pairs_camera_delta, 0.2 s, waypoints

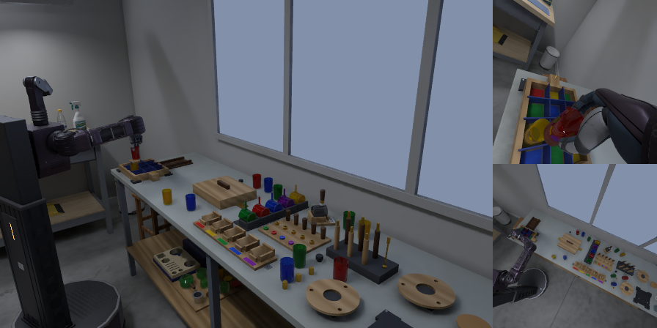R -662 -93 2121, 2 95 30, 2 -30 95, 40, tips 13 11 104, 20 64 105, 6 63 105, -9 36 47, -18 35 43. Base. Camera 732, -2 -95 -31

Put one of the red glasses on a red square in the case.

position x=-37 y=-23 z=+35 rotation rx=+0.5 ry=+2.3 rz=+0.9 grip=-15 thumb thumb_x=+1 thumb_y=+16 thumb_z=-2 index index_x=-1 index_y=-9 index_z=-2 middle middle_x=+0 middle_y=-7 middle_z=-2 ring ring_x=+0 ring_y=+0 ring_z=+0 little little_x=+0 little_y=+0 little_z=+0 | base forward=+0 left=+0 turn_left=+0.0
